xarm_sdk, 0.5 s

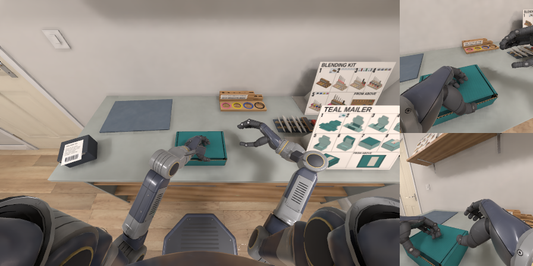R 437 -173 171, 24 83 -50, 86 6 51, 54, tips 15 13 125, 21 82 125, 4 81 126, -12 81 122, -27 83 110. L 402 -32 99, 7 -59 -81, -100 -1 -8, 64, tips 16 -10 125, 21 -89 125, 4 -89 125, -13 -81 121, -27 -91 109. Base. Head 0 52. Camera 108 -1 606, 62 0 -79, 0 -100 0
right.set_servo_cartesian([437.2, -172.5, 171.3, 134.9, -44.3, 129.3])
right.set_gripper_position(478)
right.move_thumb(15.2, 12.7, 124.6)
right.move_index(21.3, 82.4, 125.5)
right.move_middle(4.0, 80.9, 125.6)
right.move_ring(-12.3, 81.3, 121.6)
right.move_little(-27.2, 83.3, 109.5)
left.set_servo_cartesian([402.1, -32.2, 98.7, -174.4, -35.8, -92.8])
left.set_gripper_position(564)
left.move_thumb(15.9, -10.1, 124.7)
left.move_index(21.3, -88.7, 125.3)
left.move_middle(4.2, -88.8, 125.4)
left.move_ring(-13.1, -81.1, 121.1)
left.move_little(-27.4, -90.5, 108.8)
base.move(0.0, 0.0, 0.0)
head.move(0.1, 51.9)

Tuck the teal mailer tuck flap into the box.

right.set_servo_cartesian([435.6, -171.9, 172.0, 134.8, -44.2, 129.4])
right.set_gripper_position(461)
right.move_thumb(15.0, 12.9, 124.6)
right.move_index(21.1, 79.8, 125.4)
right.move_middle(4.0, 80.3, 125.0)
right.move_ring(-12.3, 81.1, 121.6)
right.move_little(-27.2, 83.1, 109.6)
left.set_servo_cartesian([394.4, -31.9, 78.8, -174.0, -36.1, -93.0])
left.set_gripper_position(637)
left.move_thumb(15.0, -3.6, 124.4)
left.move_index(21.4, -91.1, 125.3)
left.move_middle(4.2, -91.1, 125.4)
left.move_ring(-13.1, -89.6, 122.0)
left.move_little(-27.5, -92.9, 107.8)
base.move(0.0, -0.1, 0.0)
